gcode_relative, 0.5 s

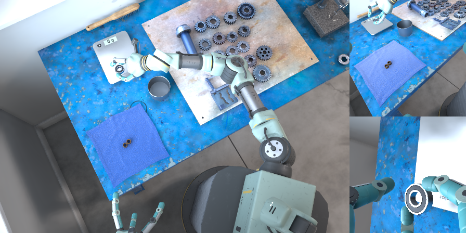R 704 -427 90, 80 9 -59, -59 -6 -81, 41, tips 0 -28 147, 25 14 147, -25 14 147. L 437 73 279, 12 -89 -44, -89 -29 34, 142, tips 0 82 147, 71 -41 147, -71 -41 147. Camera 336 17 1327, 6 -24 -97, -96 -28 1

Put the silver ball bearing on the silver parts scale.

T1 G91 G1 X20.0 Y-34.3 Z-43.0 A-0.1 B0.1 C-6.6 S26.0
T1 M100 (index) -2.0 0.1 -0.6
T1 M100 (middle) 2.3 -0.7 -0.7
